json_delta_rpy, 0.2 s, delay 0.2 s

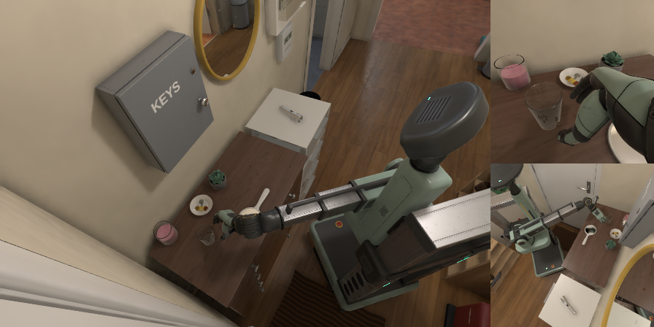R 107 782 94, -8 49 -87, 99 15 0, 62, tips 15 9 124, 21 85 126, 4 85 125, -12 86 122. Camera -317 674 1096, 58 -7 -81, -26 -96 -10

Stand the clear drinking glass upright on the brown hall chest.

{"arm": {"position": {"x": 5.3, "y": 1.4, "z": 0.1}, "rotation": {"roll": -0.1, "pitch": -0.1, "yaw": -0.3}, "grip": 0.76, "thumb": {"thumb_x": 0.2, "thumb_y": -4.5, "thumb_z": 0.0}, "index": {"index_x": 0.0, "index_y": 4.1, "index_z": 0.0}, "middle": {"middle_x": 0.0, "middle_y": 4.5, "middle_z": 0.0}, "ring": {"ring_x": 0.0, "ring_y": 4.1, "ring_z": 0.0}}}
